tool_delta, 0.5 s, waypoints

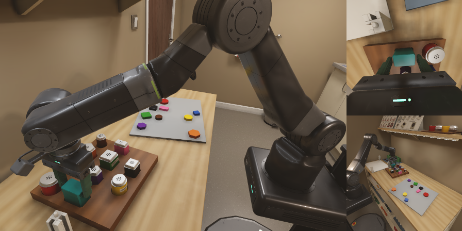R -221 423 334, 0 100 0, -94 0 35, 68. Camera 497, 4 50 87, 100 -8 0

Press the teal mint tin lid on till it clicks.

R500499482500500500500
